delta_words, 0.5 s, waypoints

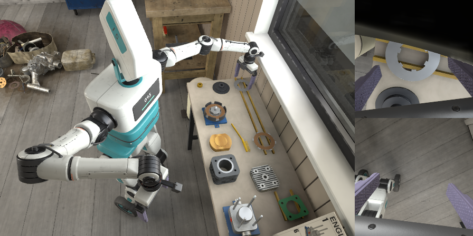R -71 883 312, 0 100 0, -47 0 -88, 128. L 449 1131 1209, 0 100 -1, 50 -1 -86, 127. Base. Camera 1188, 1 79 62, 100 -1 0

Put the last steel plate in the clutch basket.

L right 2 down 32 away 2 tipaway 0 B500500500
